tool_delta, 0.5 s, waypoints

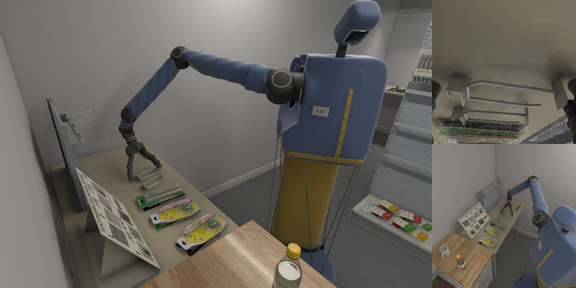R -394 732 1170, 43 82 -37, 69 -3 72, 152, tips 0 -92 176, 15 91 178, -15 90 179. Base. Camera 1582, 1 43 90, 100 -2 0

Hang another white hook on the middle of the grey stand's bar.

R500500500499500500472t500516500i500484499m500485499 B500501500
